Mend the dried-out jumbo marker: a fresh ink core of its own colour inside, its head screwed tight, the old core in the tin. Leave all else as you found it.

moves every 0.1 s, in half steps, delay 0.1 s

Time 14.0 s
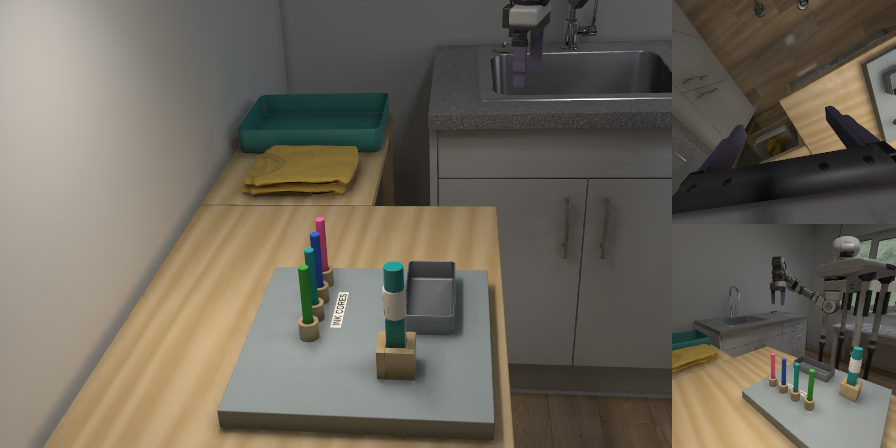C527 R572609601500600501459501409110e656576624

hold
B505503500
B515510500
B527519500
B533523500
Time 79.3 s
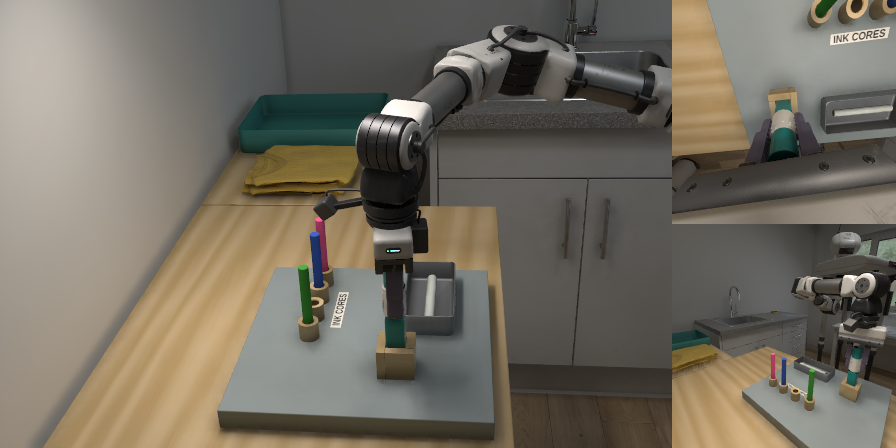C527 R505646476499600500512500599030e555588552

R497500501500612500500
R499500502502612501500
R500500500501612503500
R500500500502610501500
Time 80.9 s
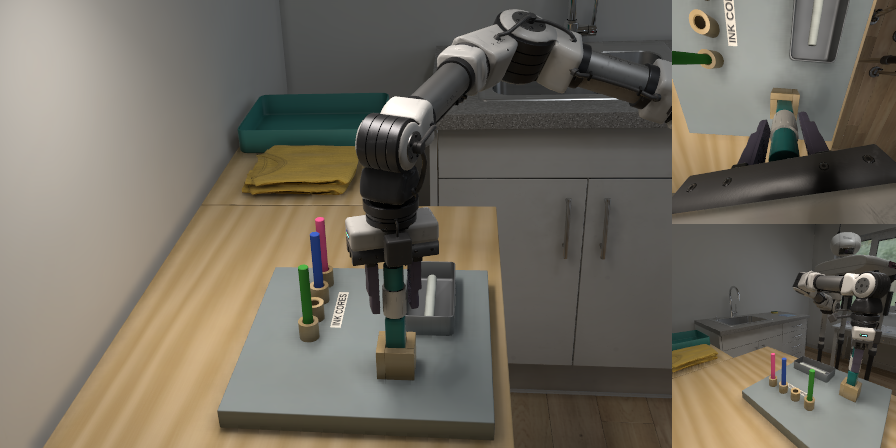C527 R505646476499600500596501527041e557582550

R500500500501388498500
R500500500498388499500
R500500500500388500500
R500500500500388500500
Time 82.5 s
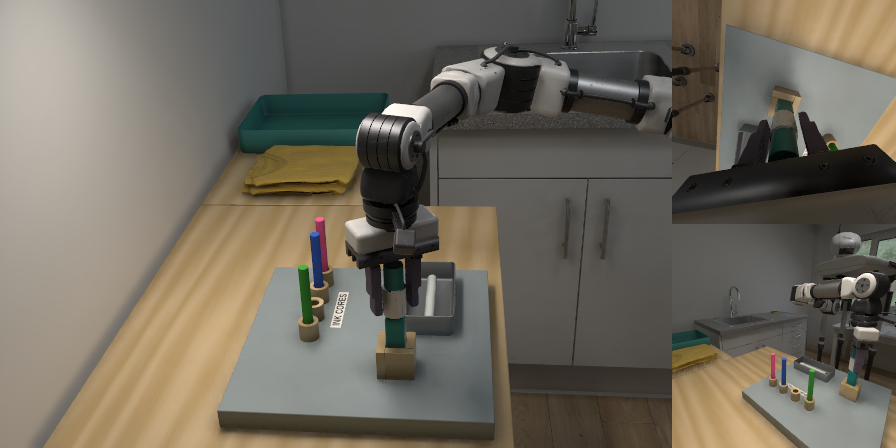C527 R505646476499600500411499455041e553595552

R500502500500388500500
R500500500500396500500
R500500500500434500500
hold
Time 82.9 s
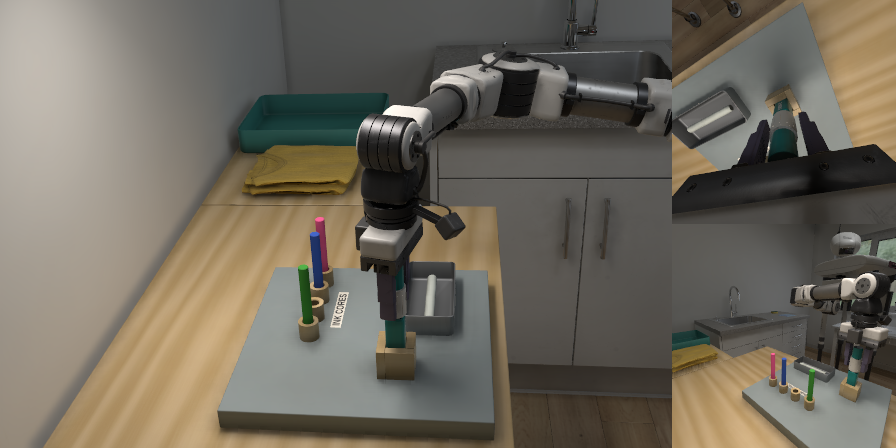C527 R505646476499600500468499405041e553597553

hold
R500500500500500500460
hold
hold
hold
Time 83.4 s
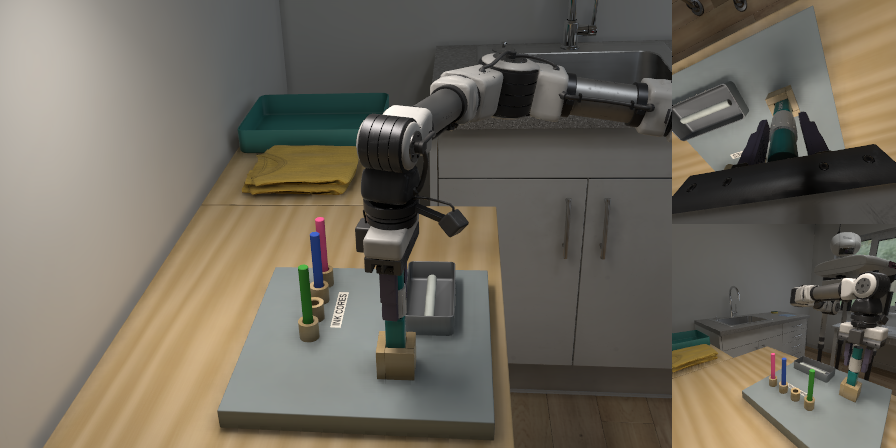C527 R505646476499600500472500404036e553598553

hold
hold
R500500500500508500500
R500500500500544500500
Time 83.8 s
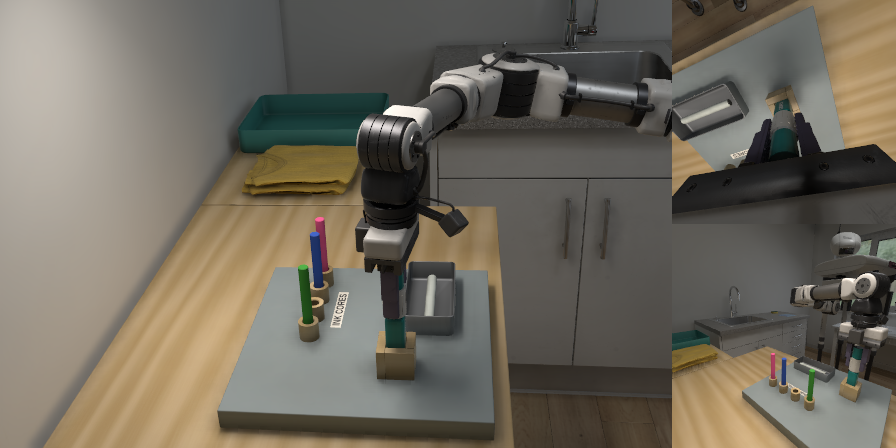C527 R505646476499600500472500404030e553598553

R500500500500582500500
R500500500500602500500
R500500500500608500500
R500500500500612500500
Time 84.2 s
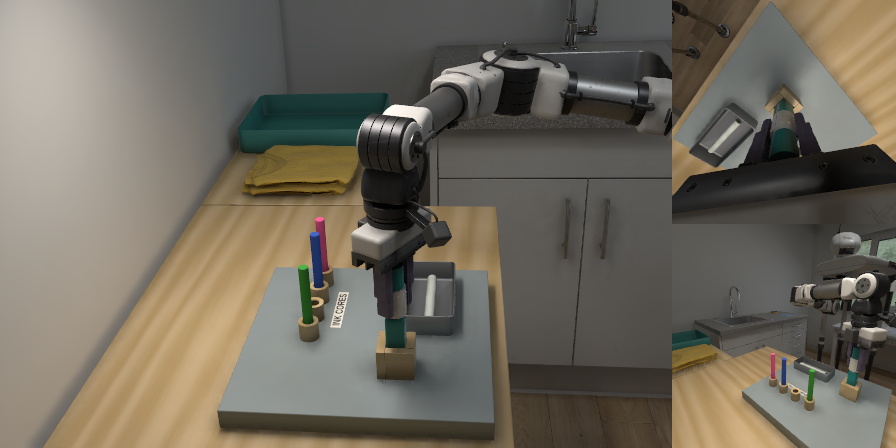C527 R505646476499600500429499430030e553596553

R500500500500612500500
R502500501500612500500
R502500501500612500500
R502500501500612500500
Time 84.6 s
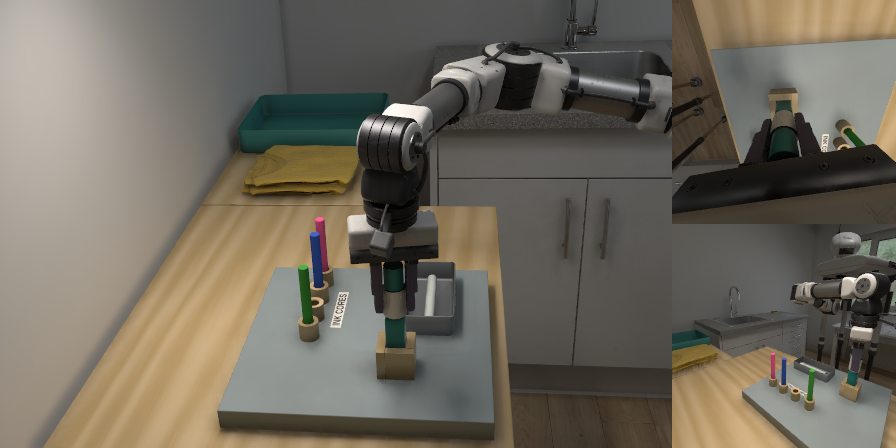C527 R505646476499600500400499506030e554594553

R500500500500612500500
R500500500501610498500
R500500500500610500500
R502500501500612500500
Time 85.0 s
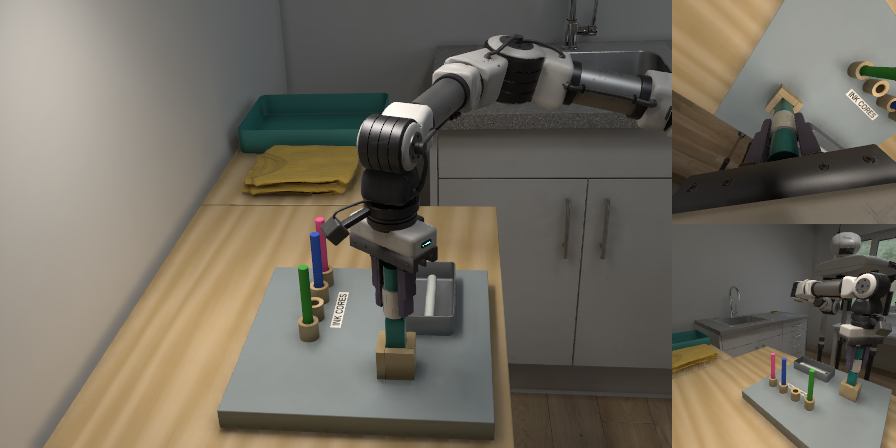C527 R505646476499600500437499578030e554591552

R502500501500612500500
R500500500500612500500
R500500500500612500500
R500500500500612500500
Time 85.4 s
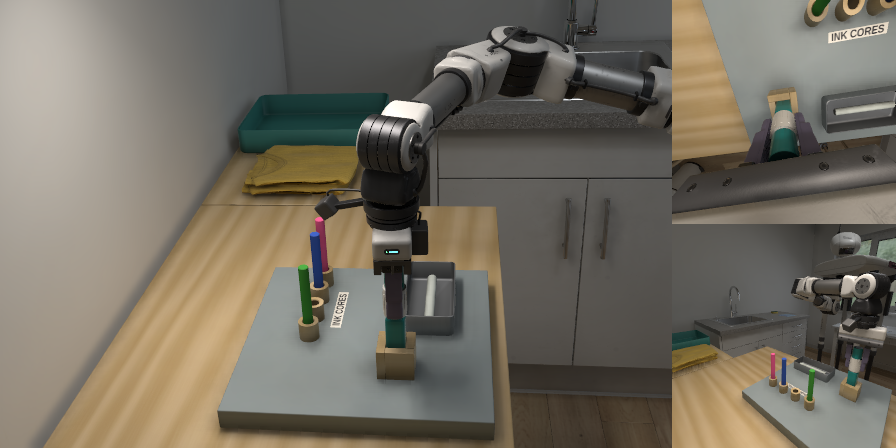C527 R505646476499600500516500599030e555587552

R500500500500612500500
R500500500500612500500
R500500500500610500500
R500500500500608500500e503488497
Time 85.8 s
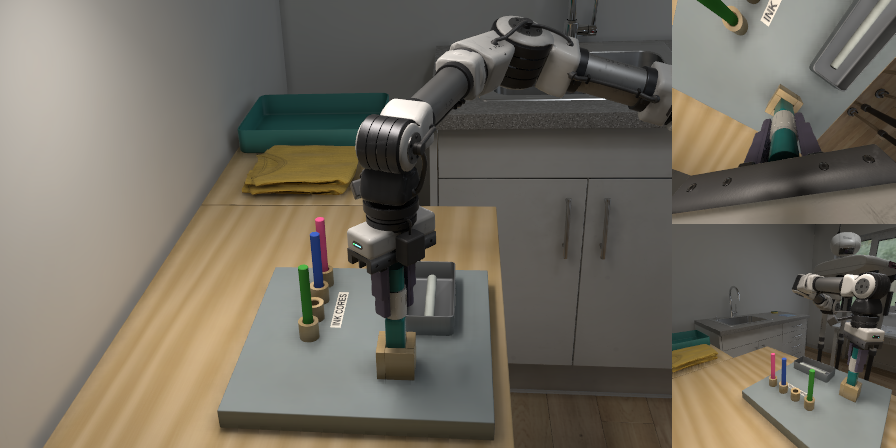C527 R505646476500600500584500554030e556584551

R500498500500598500511
R500498500500560500500
R500498500500522500500
hold
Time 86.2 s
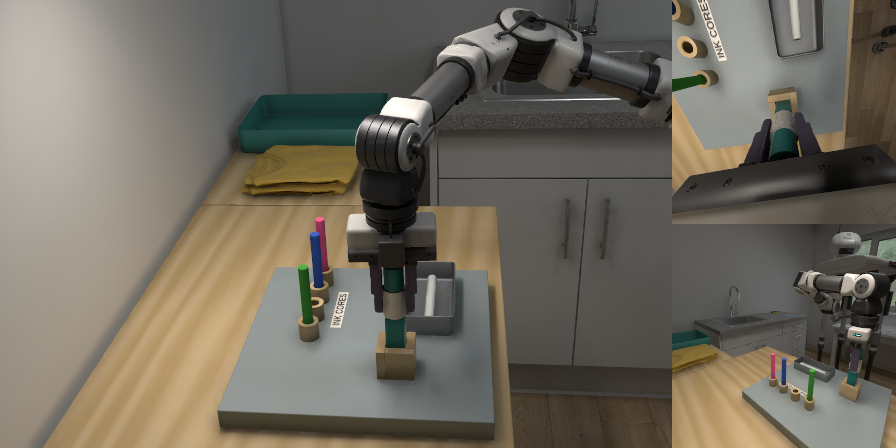C527 R505646476500600500600500491030e557581550

R500500500
hold
hold
hold
R500500500500454500500
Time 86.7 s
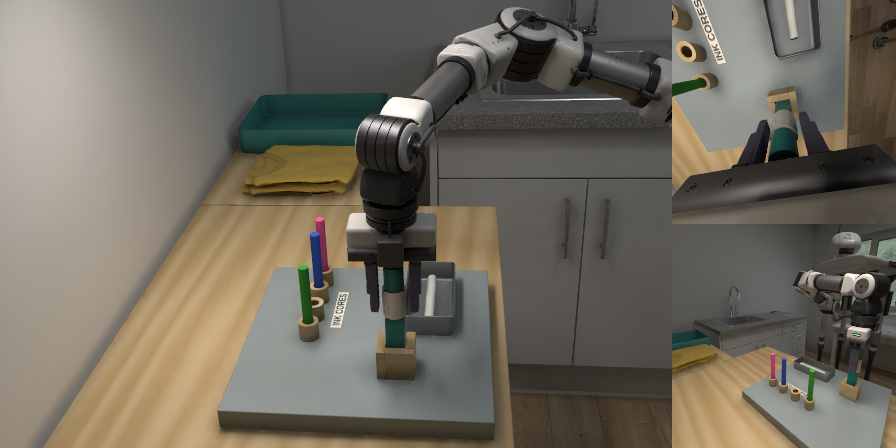C527 R505646476500600500599500489041e557581550

R500500500500406500500
R500500500500390500500
R500500500500388500500
R500502500500388500500
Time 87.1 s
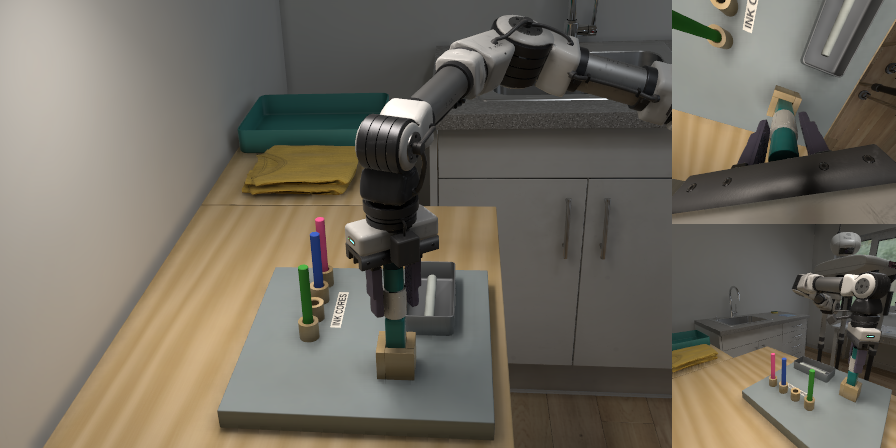C527 R505646476500600500586500552041e556584551

R500502500500388500500
R501500498500388500500
R500500500500388500500
R500500500500390500500
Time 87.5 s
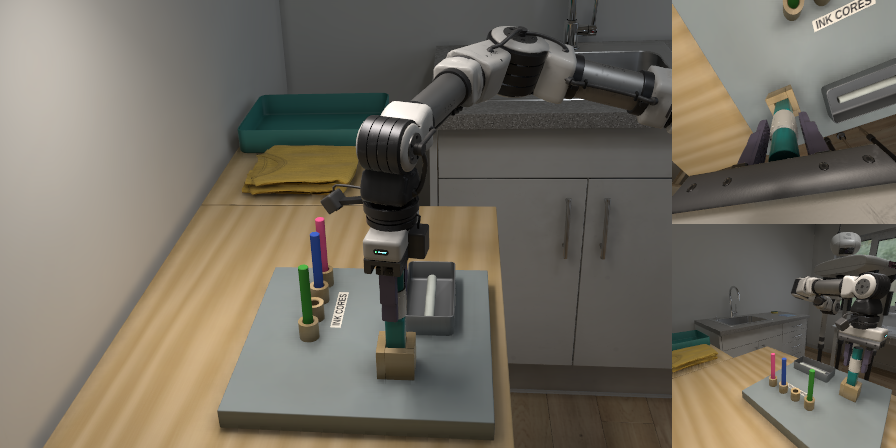C527 R505646476499600500518500598041e555588552

R500500500500390500500
R500500500500388500500
R500500500500388500500
R500500500500388500500
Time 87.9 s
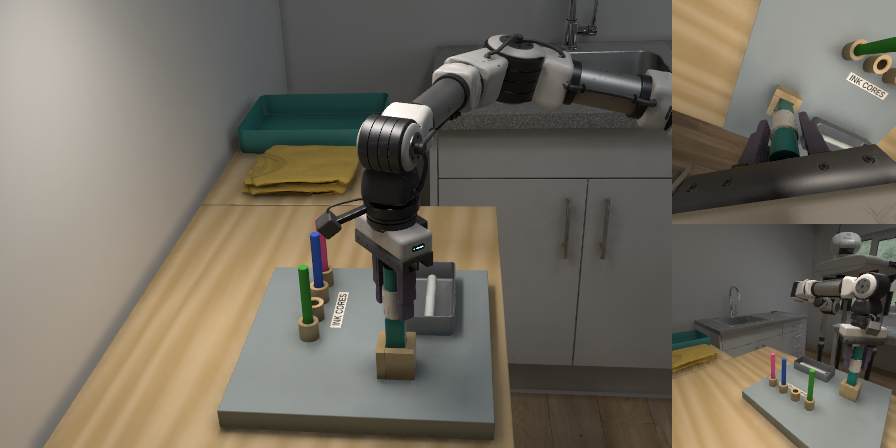C527 R505646476499600500440499580041e554591552

R500500500500388500500
R500502500501388498500
R501502498501390498500
R500500500500390500500
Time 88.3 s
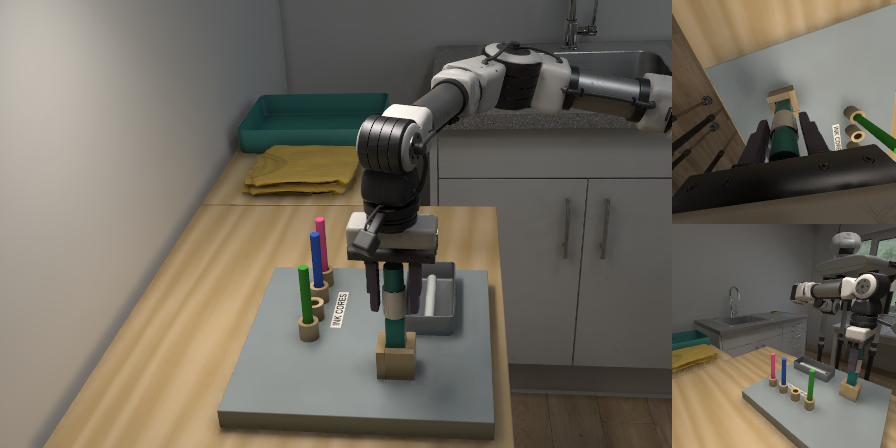C527 R505646476500600500400499509041e553594552

R500500500500388500500
R500500500500388500500
R500500500500388500500
R500500500500388500500
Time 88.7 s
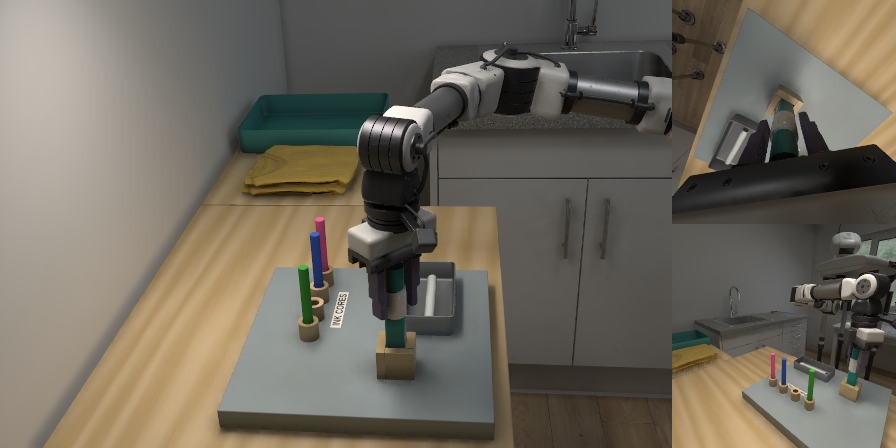C527 R505646476499600500427499432041e553596553

R500500500501396498500
R500500500501436498500
R500500500500478500500
R500500500500496500500
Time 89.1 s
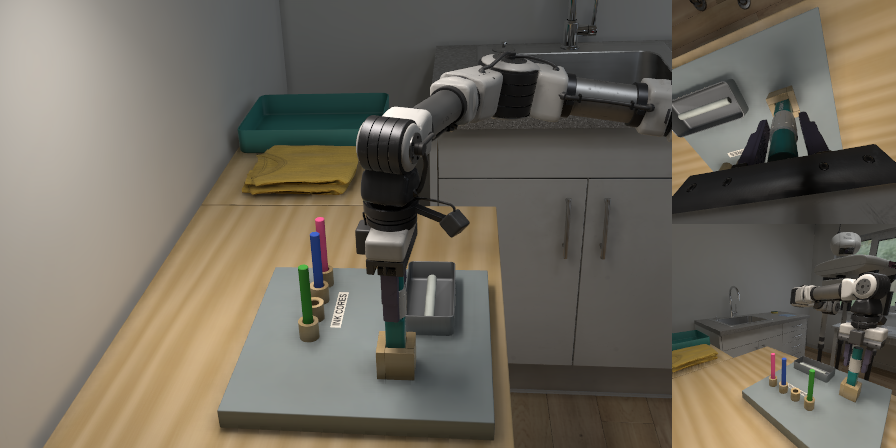C527 R505646476499600500478500402041e553598552

R500500500500500500460
hold
hold
hold
hold
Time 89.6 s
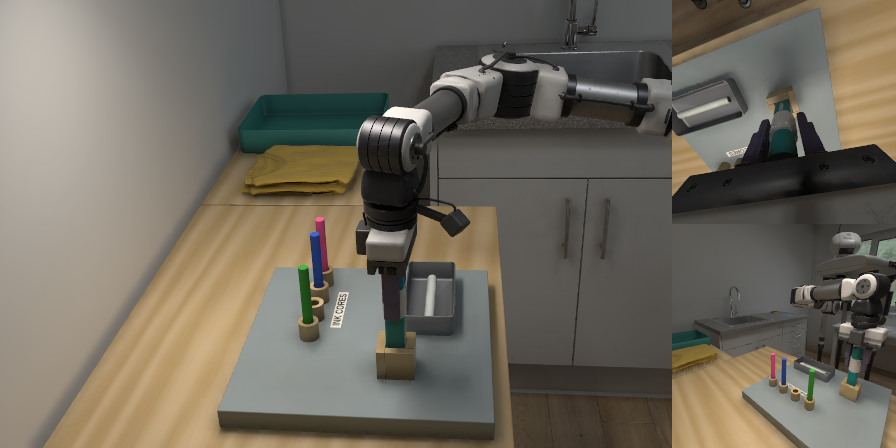C527 R505646476499600500478500402031e553598552

hold
R500500500500506500500
R500500500500542500500
R500500500500582500500
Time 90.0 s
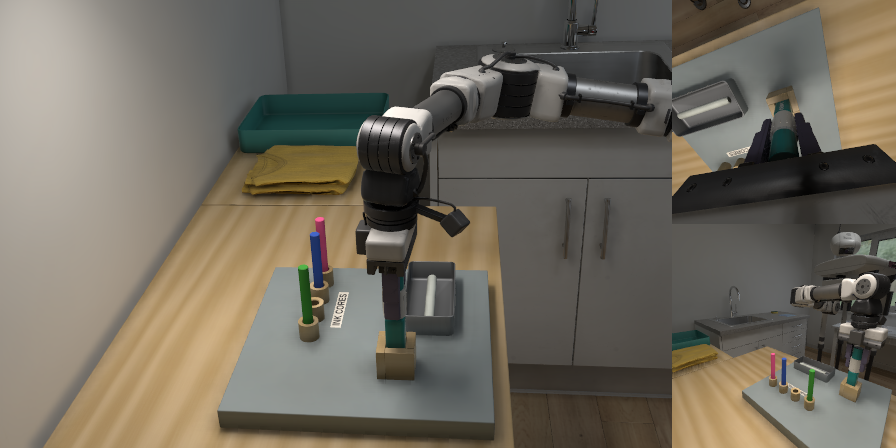C527 R505646476499600500477500403030e553598553

R500500500500604500500
R500500500500610500500
R500500500500610500500
R500500500500610500500
